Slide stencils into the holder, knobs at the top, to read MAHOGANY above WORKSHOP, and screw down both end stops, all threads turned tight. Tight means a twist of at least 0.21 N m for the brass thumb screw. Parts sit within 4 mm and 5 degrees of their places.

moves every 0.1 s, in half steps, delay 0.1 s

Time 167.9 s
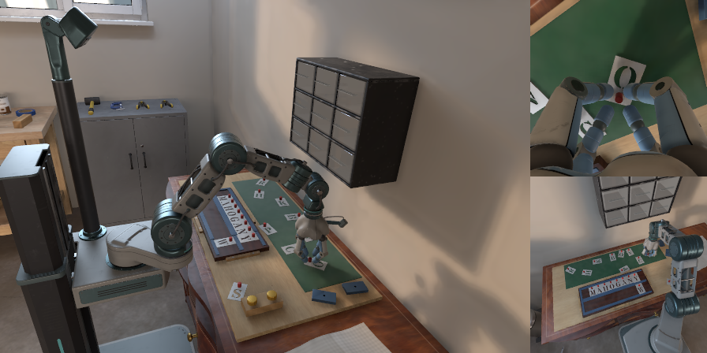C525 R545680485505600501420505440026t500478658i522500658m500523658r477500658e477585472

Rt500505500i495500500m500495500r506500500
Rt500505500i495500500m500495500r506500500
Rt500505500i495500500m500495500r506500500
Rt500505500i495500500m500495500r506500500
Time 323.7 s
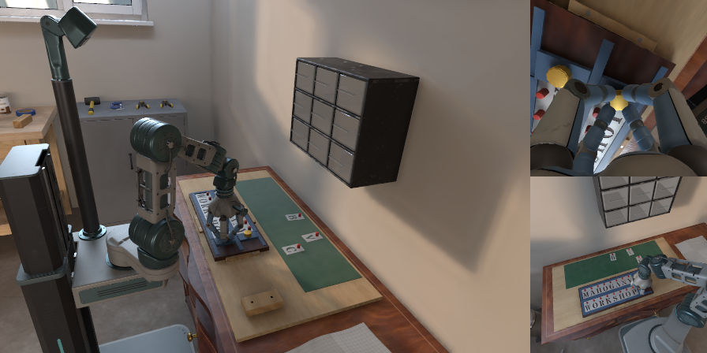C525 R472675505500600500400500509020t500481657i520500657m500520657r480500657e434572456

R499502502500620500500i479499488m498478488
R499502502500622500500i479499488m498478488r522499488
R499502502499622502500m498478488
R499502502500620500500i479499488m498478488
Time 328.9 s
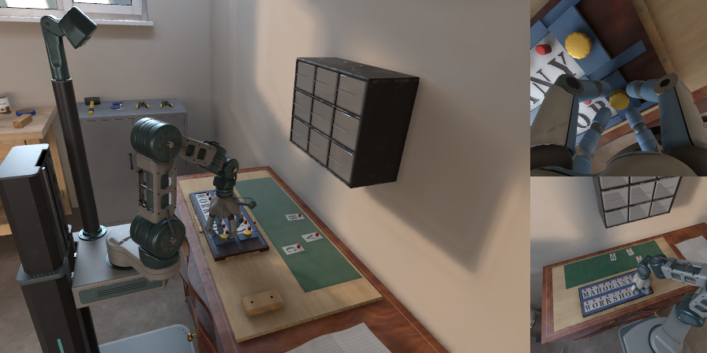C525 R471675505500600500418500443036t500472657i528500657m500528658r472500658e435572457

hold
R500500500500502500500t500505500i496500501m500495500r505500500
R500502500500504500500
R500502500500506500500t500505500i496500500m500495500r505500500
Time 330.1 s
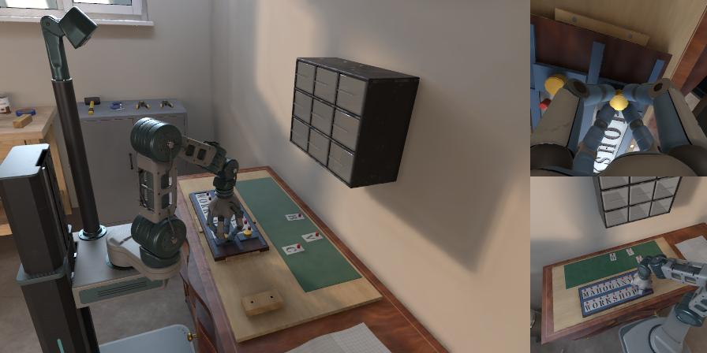C525 R472675505500600500404500527021t500480657i521500657m500520658r481500657e434572456

R498498499500618500500
R500498500500618500500
R498498499500618500500
R498498499500618500500
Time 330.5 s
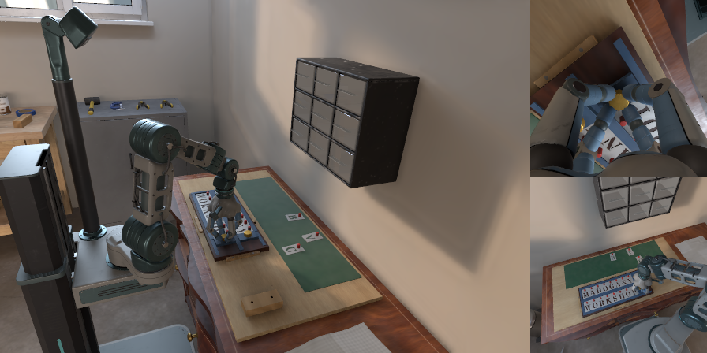C525 R472676505500600500457500590020t500481657i520500657m500520658r481500657e434572456

R500498500499618502500
R499498502500618500500
R499498502500618500500
R499498502500618500500
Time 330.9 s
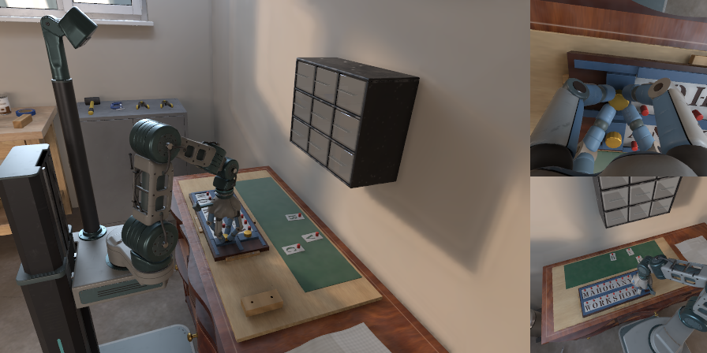C525 R472676505500600500540500591020t500481657i520500657m500520657r481500657e434573457

R499498502500618500500e493504501
R499498502500618500500
R500498500500618500500
R500498500502618501500
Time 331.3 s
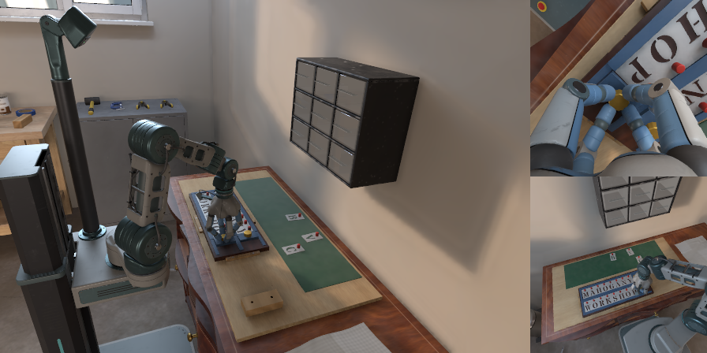C525 R471676505500600499596500529020t500481657i520500657m500520658r481500657e433573457

R500498500501618498500
R500498500500618500500
R500498500500618500500
R500498500500618500500
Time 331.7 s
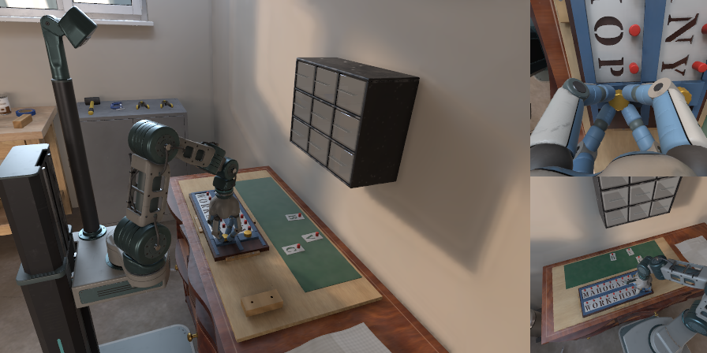C525 R471676505500600499585500447020t500481657i520500657m500520658r481500657e433573457

R500498500500620500500e491506501
R500498500500620500500
R500498500501616498500t500511495i483500492m500482491r516500492
R500498500500602500500t500504498i494500497m500494497r506500497
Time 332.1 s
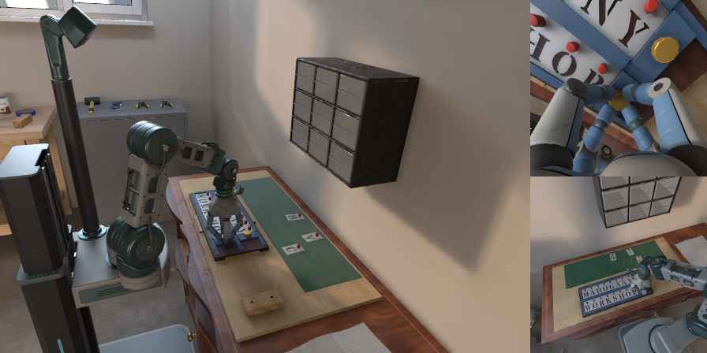C525 R471676505500600499514499401020t500481657i520500657m500520658r481500657e432574457

R500498500500584500500t500499500i501500500m500501500r499500500
R500498500500548500500t500497500i503500500m500503500r497500500
R500496500501510498500t500495500i505500500m500505500r495500500
R500496500501466498500t500493500i506500500m500507500r493500500
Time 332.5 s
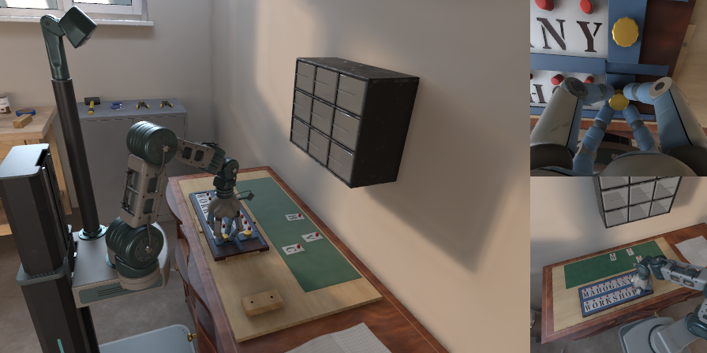C525 R471675505500600500466500406026t500478657i523500658m500523658r478500657e431574457

R500500500500430500500t500495500i504500500m500505500r495500500
R500502500499402502500m500502500
R500500500500386500500
R500500500500380500500
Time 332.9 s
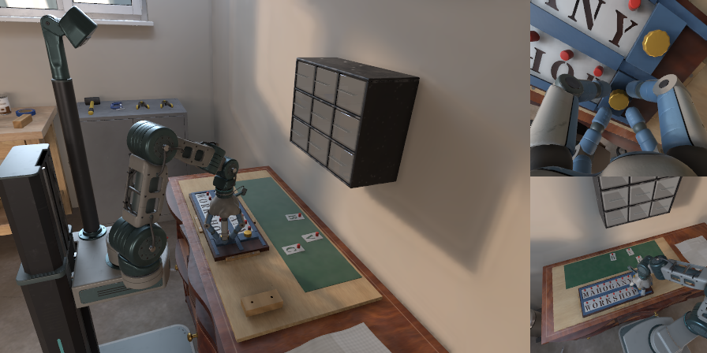C525 R471675505500600500520500402036t500472657i527500658m500528658r473500657e432574457

R500500500500378500500
R500500500500378500500e498502499
R500500500500378500500
R498500499500378500500
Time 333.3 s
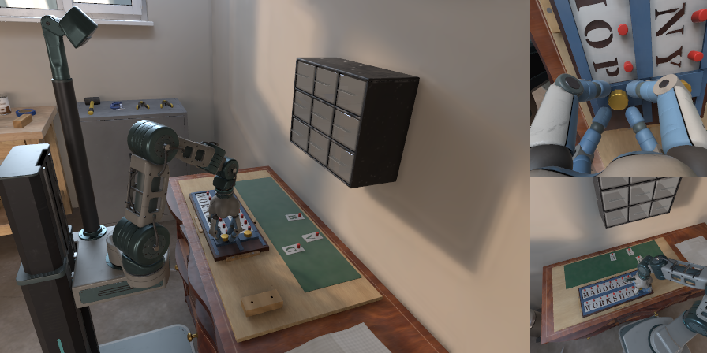C525 R471675505500600500589500453036t500472657i527500658m500528658r473500657e432573456

R502500501500378500500
R500500500500378500500
R500500500498378499500
R500500500498378499500
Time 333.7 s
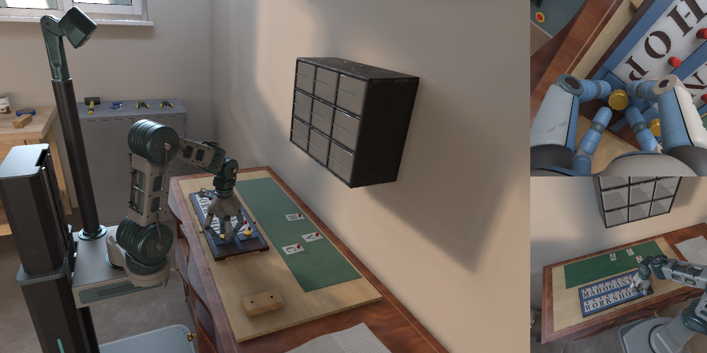C525 R471675505500600500592500540036t500472657i527500658m500527658r473500657e433573456

R500500500500378500500
R500498500500378500500
R500500500500378500500
R500500500498378499500
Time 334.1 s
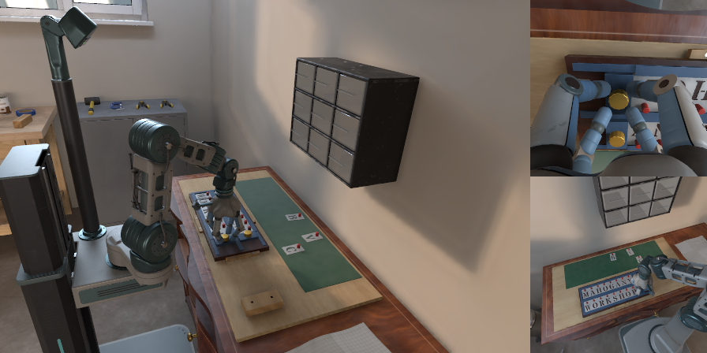C525 R471675505500600500527500596036t500472657i527500658m500527658r473500657e433572456

R500500500498378499500
R500500500500378500500
R500500500500378500500
R500500500500378500500
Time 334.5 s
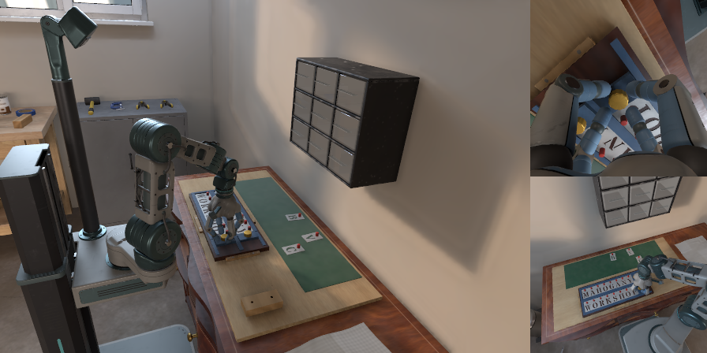C525 R471675505500600500442500582036t500472657i527500658m500527658r473500657e434572456

R500500500500378500500
R500500500500378500500
R500500500500378500500
R500500500501378498500
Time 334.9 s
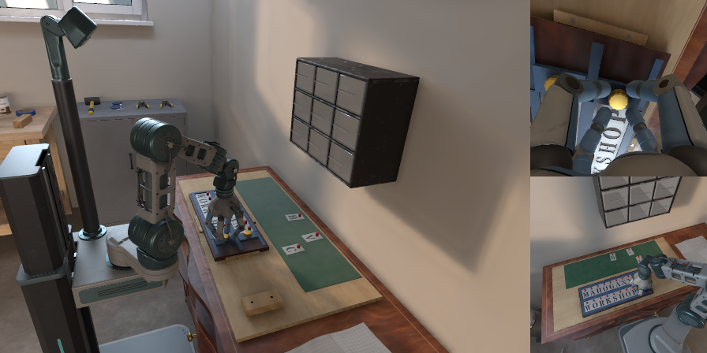C525 R471675505499600500400499506036t500472657i527500658m500527658r473500657e434572456

R500500500501386498500
R500498500500426500500
hold
R500500500500496500500
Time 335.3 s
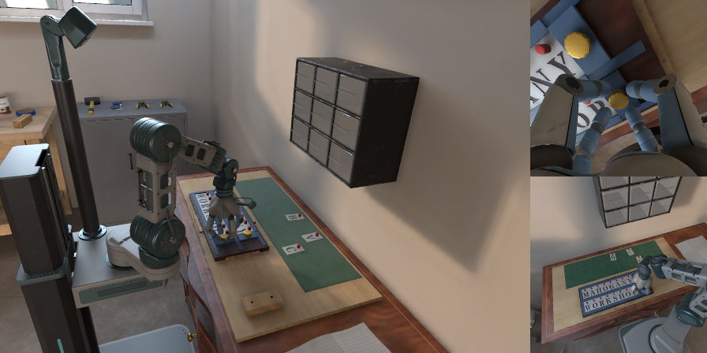C525 R471675505500600500417500444036t500472657i527500658m500527658r473500657e434572456

hold
Rt500505500i495500500m500494500r505500500
R500502500
R500502500500502500500i495500500m500494500r505500500
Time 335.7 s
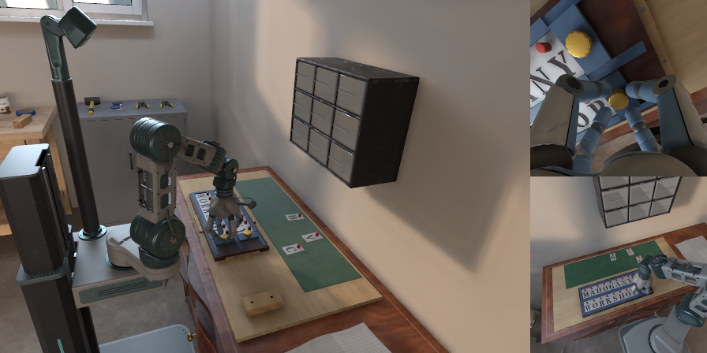C525 R471675505500600500417500444031t500475657i525500658m500525658r474500657e434572456

R500502500500506500500t500505500i495500500m500494500r505500500
R500502500500510500500t500505500i495500500m500494500r505500500
R500500500500526500500t500500501i497500500m500499499r505500500
R500500500500548500500t500504497i492500496m500490495r508500496
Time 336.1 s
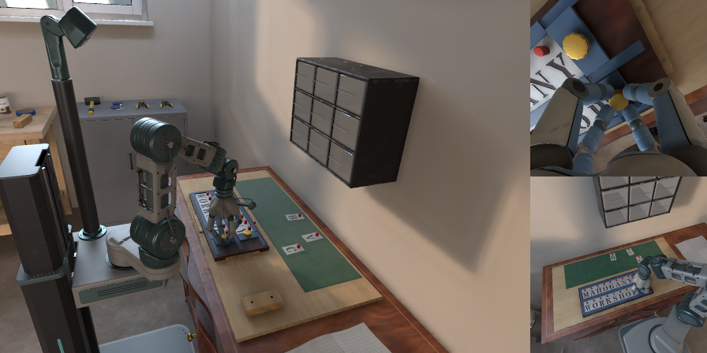C525 R471675505500600500414500449023t500479658i521500658m500521659r479500658e434572456

R500502500500580500500t500510494i483500491m500482490r516500491
R500502500500604500500t500515492i477500487m500475487r522500487
R500500500500614500500m500477487e495506502
R500498500500618500500
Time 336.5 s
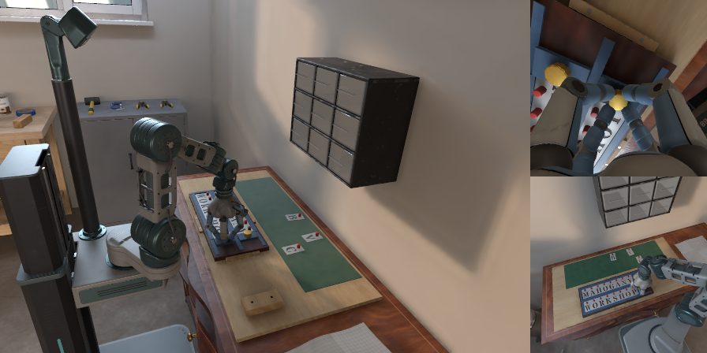C525 R471676505500600500400500507021t500480657i520500657m500519657r480500657e434572456

R500498500500618500500
R502500501499618502500
R500498500500618500500
R500498500500618500500
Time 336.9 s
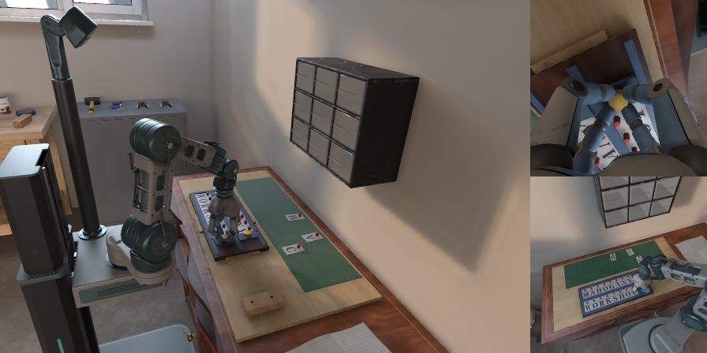C525 R471676505500600500440500580020t500480657i520500657m500519657r480500657e434572457

R500498500500618500500
R500498500500618500500
R500498500500616500500
R500498500500616500500
